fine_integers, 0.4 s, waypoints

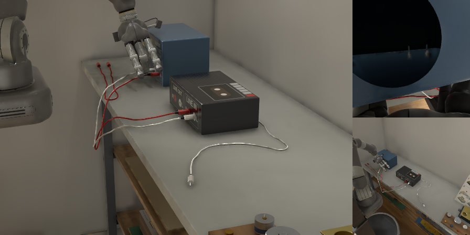R 525 341 34, 19 -23 -95, -13 -97 21, 16, tips 0 -21 157, 30 122 159, 0 19 160, -30 119 162. Base. Camera -20 -1443 571, 32 88 -35, 94 -35 -1
52535,34117,3388,28971,-1599,3070,1592,0,-2069,15748,3034,12169,15913,0,1852,15968,-3034,11871,16208,0,0,0

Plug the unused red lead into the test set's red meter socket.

52455,34197,3493,28974,-1604,3069,1775,0,-2161,15751,3034,12450,15669,0,1942,16011,-3034,12454,15728,0,0,0
